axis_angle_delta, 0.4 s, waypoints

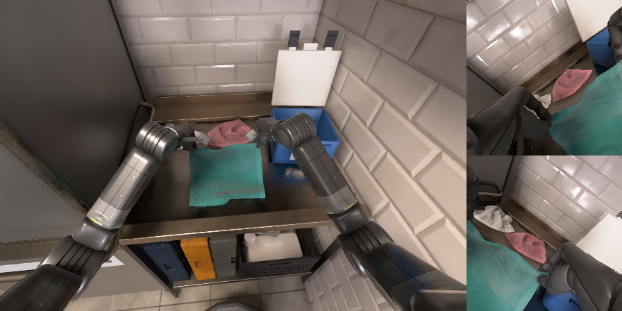R 577 -144 1006, 22 12 -97, 97 12 23, 0, tips 15 39 124, 22 51 126, 7 48 126, -12 47 121, -27 49 109. L 575 79 1006, 23 -12 -97, -96 12 -24, 0, tips 14 -37 125, 22 -51 126, 7 -49 125, -12 -47 122, -27 -49 109. Base. Head -6 46. Camera 73 -8 1476, 69 -7 -72, -10 -100 0

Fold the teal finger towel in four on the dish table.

right position: -4.8 0.0 4.8; rotation: 0.14 -0.99 -0.03 2.4; thumb: 0.5 3.6 -1.9; index: -0.3 -2.1 -1.1; middle: -0.2 -1.0 -0.5; little: 0.0 0.0 0.0
left position: -4.8 0.1 4.7; rotation: -0.13 -0.99 0.05 2.0; thumb: 0.5 -4.0 -2.1; index: -0.3 2.3 -1.1; middle: -0.2 0.9 -0.5; ring: 0.0 0.0 0.0; little: 0.0 0.0 0.0
base: 0.0 0.0 0.0
head: 0.1 0.0
